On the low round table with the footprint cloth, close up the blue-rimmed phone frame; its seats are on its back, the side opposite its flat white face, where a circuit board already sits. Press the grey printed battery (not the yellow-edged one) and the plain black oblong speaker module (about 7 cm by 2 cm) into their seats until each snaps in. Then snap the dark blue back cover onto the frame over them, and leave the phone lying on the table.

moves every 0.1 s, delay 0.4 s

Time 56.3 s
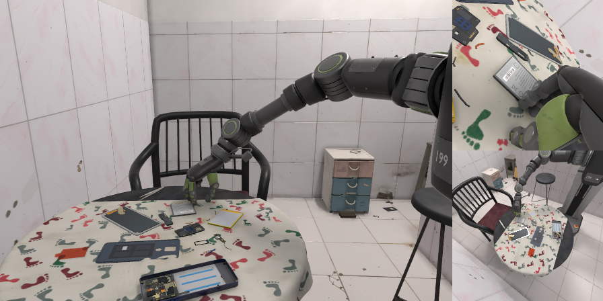C515 R480590464496600501404497471027t516528612i526571614m507571614r488546564l474544558e566506451

Rt501510497i500495499m500495499l501500498
Rt499487504i501506500m501508502r500500502l500500501
Ri501507501r500500502
Ri501508501
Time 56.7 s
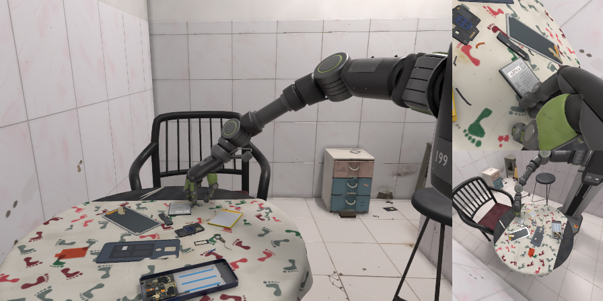C515 R480591464496600500404497471008t518541609i525567613m506564612r488546562l474544557e566506450

Rt499489503i500503501m500506502
Rt499488503m500506501
R502502500500500499500t499487503m500506501
R502503500t498487502i500499500m500507501
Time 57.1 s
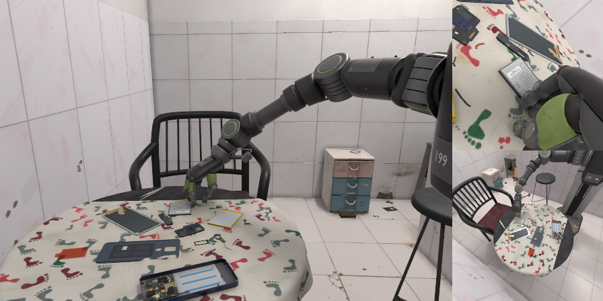C515 R480591464496600500404496471018t517536611i526572614m507569613r488546563l474543557e566506451

Rt498487502
Rt498487502m500506502
Rt498486502i500501500m500508502
R502504500t499486502
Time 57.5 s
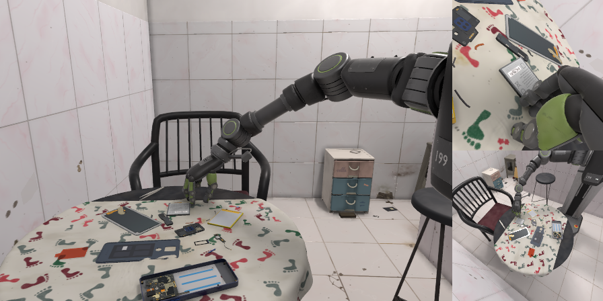C515 R480590464497600500404497471024t517532612i526573614m507571614r488546563l474544558e566506450

R501504500500502499500t499484501i500503500m500510501
R500504500500503499500t499484501m500511501
R500504500501503499500t499484501m500512501
R499504500501503500500t499485501i500504500m501513501
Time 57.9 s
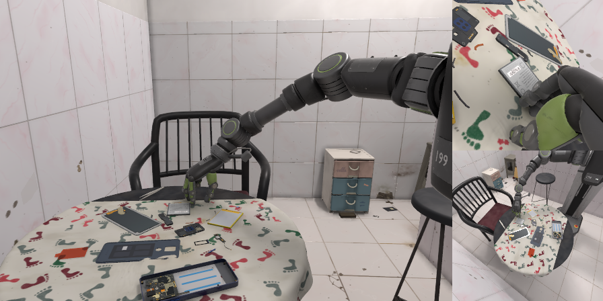C515 R480590464497600500404497471028t516528613i526573614m507571614r488546563l474544558e566506450

R499504500500503500500t499486500i500505500m501514501
R499505500500503500500i500506500m501514501
R499505500500502499500i500503500m500514501
Rt500496500i500503500m500509502
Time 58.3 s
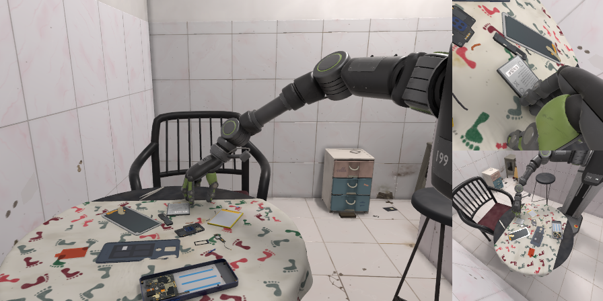C515 R479590464497600501403498475038t516521614i526574614m507574614r488546563l474544558e566505450

Rt501509499i500498500m500501501
Rt502525496i499493500m499492499r500500498l500500499
R501505499t504538489i499485499m499486497l500500498
Rt505537485i499483498m499484495r500500498l501500498
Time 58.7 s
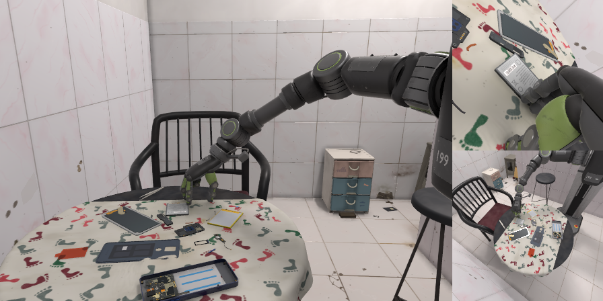C515 R479590464497600501403498478049t515513614i526579614m507577613r488546563l474544558e565505450

Rt499488503i500502500m500508502r500500502l500500501
Ri500506500
Ri501509500r500500502
Ri501508500
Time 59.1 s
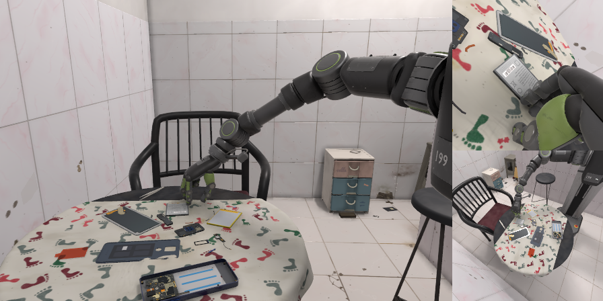C515 R478590464497600501403497478007t518546606i525573614m506565611r488546561l474544556e565505450

Ri501506500m501507501
Rt500497500i500505500m501507501
Rm501508501
Rt501497500i500501500
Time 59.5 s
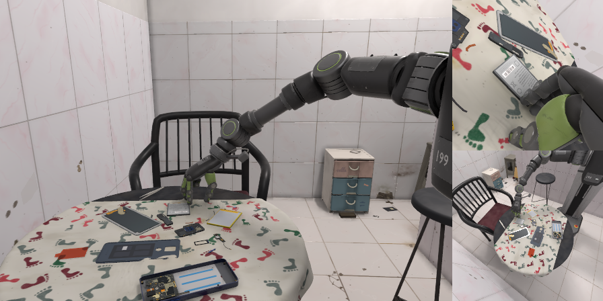C515 R479590464497600501403497478035t516524613i526578614m506574614r488546564l474544558e565505450

Rm501508501
Rt501496500i500499500
Rt501495501m500511502
Rt501494501m500511502
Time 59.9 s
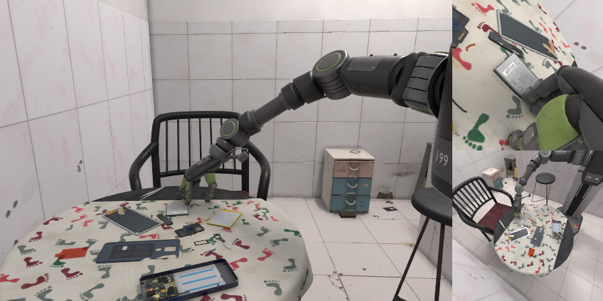C515 R479590464497600501402498478039t516524613i526582614m507575613r488546564l474544558e565505450

R502504499500499499500t500492501i499500500m500514502
R503504500500498499500m500514501
Rt500492500m500515501
R503505500500498499500t500491500i500501500m500516500
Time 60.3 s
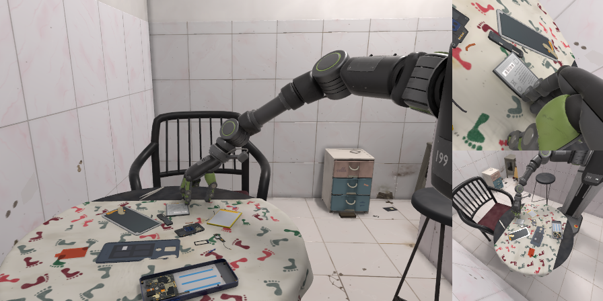C515 R478590464497600501402498478040t516523613i526582614m507576614r488546564l474544558e565505450

R503505500500497499500m500515500
Rt500491500i500502500m500516500
R502504500500498499500
R502504500500498499500t499492500m501514500
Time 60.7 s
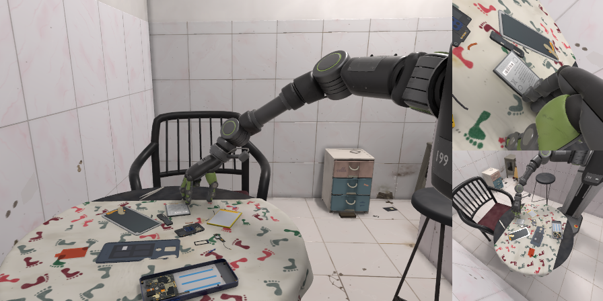C515 R479590465497600501403498476048t517518613i525582614m507581614r488546564l474544558e565505450

hold
Rt499497500
Rt500511499i500495500m500497500r500500499l500500499
Rt501523496i500489500m500489499r500500498l500500498
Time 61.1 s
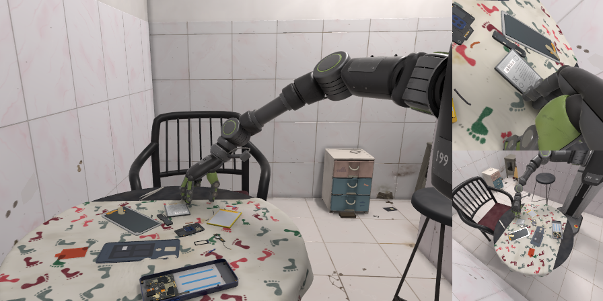C515 R480590465497600501404498473057t517513613i525584614m507589614r488546564l474544558e566506450

Rt502532493i499486500m500484499l501500498
R501504499i499488500m500484499r500500498l501500498
Rt499489503i501506500m500498501r500500499l501500500
Rt498476505i501513500m500507501r500500502l500500501
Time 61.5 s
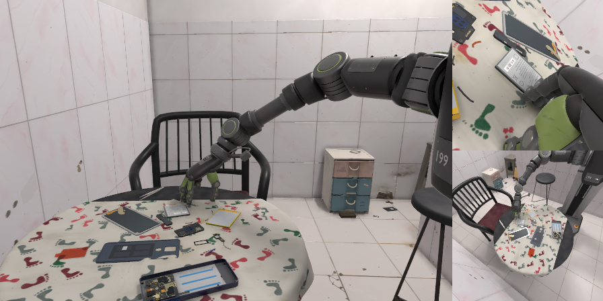C515 R480590465497600501404498473048t517520613i525579614m507588614r488546563l474544557e566506450

Rm500510501r500500502
Rt499484502m500510501
Rt500486501m500508500r500500501l499500502
Rt500485501
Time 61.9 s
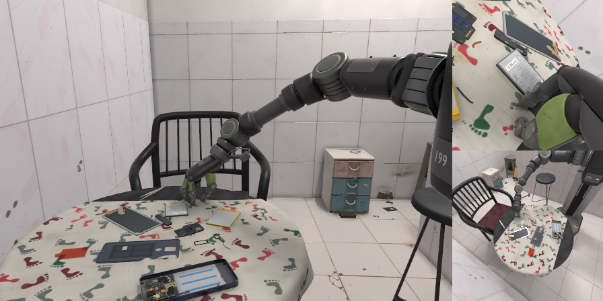C515 R479590465497600501404497473030t517531612i525576614m507578614r488546562l475544556e565506450

Rt500485501m500507500
Rt499485501
Rt499485501
R503500500t499485500
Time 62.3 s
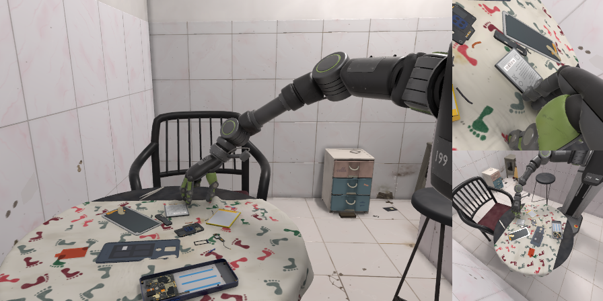C515 R479590465498600501404498473045t517522613i526583614m507583614r488546563l474543558e565506450

R503497500t500486500m500506501
R502493500
R502490499t500502500e509499503
R505488500t500508500m500497500e511498504
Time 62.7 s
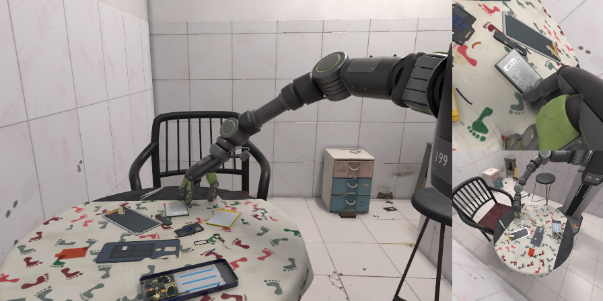C515 R480590465498600501404498473053t516515614i526583614m507585614r488546564l474544558e565506450

R510489502t500509500m500495499
R514489504t500507500
R516491504
R512494502m500499500
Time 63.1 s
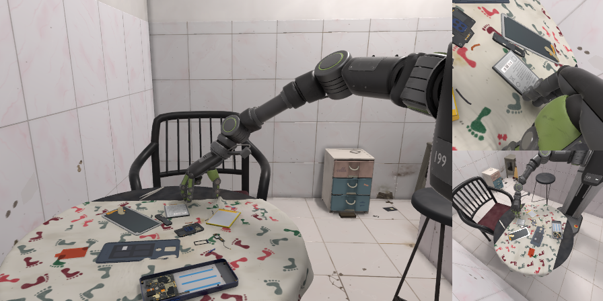C515 R481587465498600501404499473061t516509613i526583614m507589615r488546564l474544558e568505451

hold
hold
hold
hold
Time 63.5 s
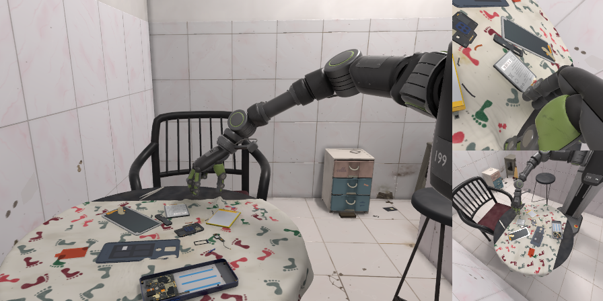C515 R486584467498600501404498473052t516516613i526583614m507585614r488546564l474544558e575504453

R496499497500510499500t500504500i500497500m500496500
R491499495500521499500t501513498i500494500m500494499r500500499l500500499
R487498493499527499500t500501500i500498500m500498500r500500501l501500500
R487499493499528498500t501508499i500497500m500496500r500500499
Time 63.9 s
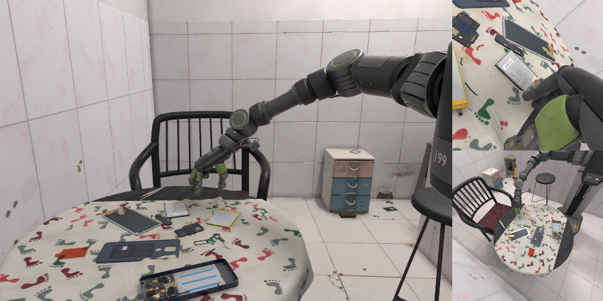C515 R486584467498600501404498473052t516516613i526583614m507584614r488546564l474544558e575504453

R487499493499527498500t500497501i500504500m500500501r500500501
R488499494499528498500
R488499495499528498500
R488499495500528498500l499500500
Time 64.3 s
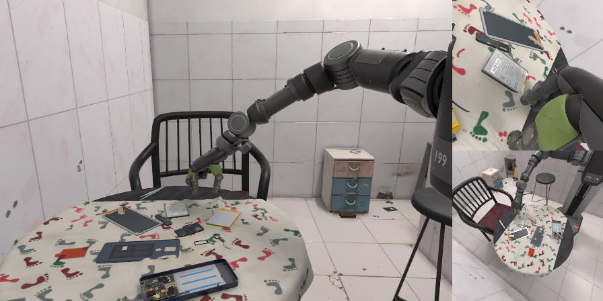C515 R482584465501600500400501503040t516522613i525576614m507580614r488546564l474544558e569496451

R487499494500528498500
R487499493500528499500
R487499493499527499500
R487499494499527498500
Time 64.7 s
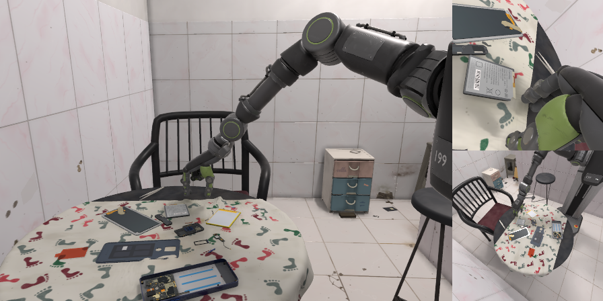C515 R477584463503600498408504539043t517521614i525580614m507580615r488546564l475543558e551483435

R487499494500528498500
R488500493500527498500
R489501493500524498500
R492503495500520499500
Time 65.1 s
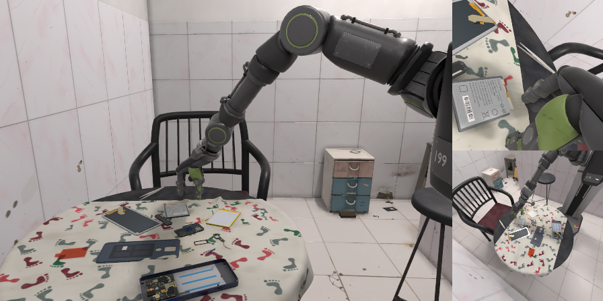C515 R472584461504600495429506570044t517520614i525580614m507580615r488546564l474543558e537484416

R495508497500513499500
R498511498
R501508499
hold
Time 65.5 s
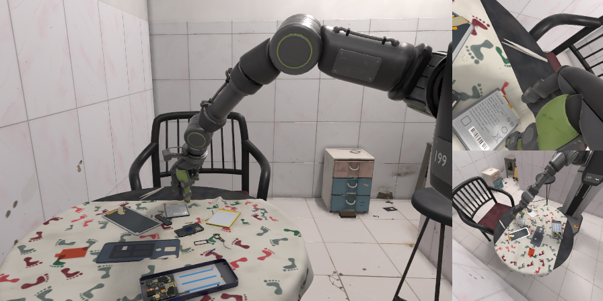C515 R468585459505600493456508589044t517520614i525580614m507580615r488546564l474543558e531492404

hold
hold
R500499499
R500500499
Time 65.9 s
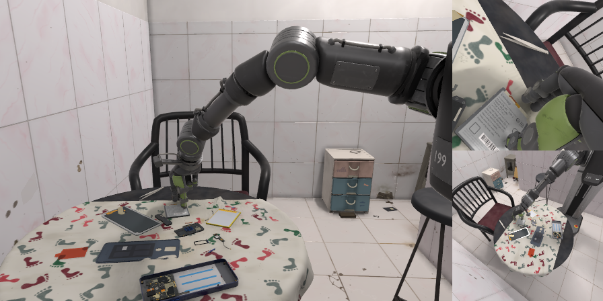C515 R467589458505600493460508591044t517520614i525580614m507580615r488546564l474543558e530495404

R500502499501500501500
R500503499
R501504499
R501505500501500500500
R501505500
R501506499m500501500
